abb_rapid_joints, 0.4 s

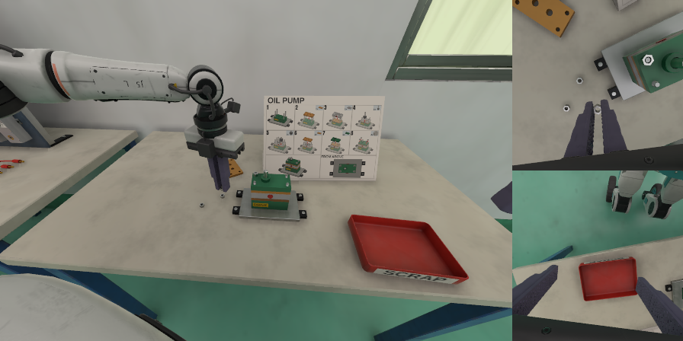R joints 145 47 -116 96 -52 103 -135, 400 -259 273, 0 1 -100, 0 100 1, 128. L joints 127 52 -121 108 -70 83 51, 433 263 98, 0 0 -100, 5 -100 0, 12. Torso joints 298. Base. Head 24 38. Camera 149 35 429, 72 32 -62, 40 -92 0
T_ROB_R: MoveAbsJ [145.4,46.9,-116.3,96.3,-52.1,102.7,-134.9], vmax, fine, tool0;
T_ROB_R: g_MoveTo 128.0;
T_ROB_L: MoveAbsJ [126.8,52.0,-121.2,107.8,-69.5,82.6,51.0], vmax, fine, tool0;
T_ROB_L: g_MoveTo 11.9;
Set_torso [298.1];
Set_base [0.0,0.0,0.0];
Set_head [23.7,38.3];

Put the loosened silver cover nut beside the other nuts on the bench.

T_ROB_L: MoveAbsJ [118.2,56.5,-122.4,111.1,-78.6,77.2,14.1], vmax, fine, tool0;
T_ROB_L: g_MoveTo 0.0;
Set_head [23.6,38.2];
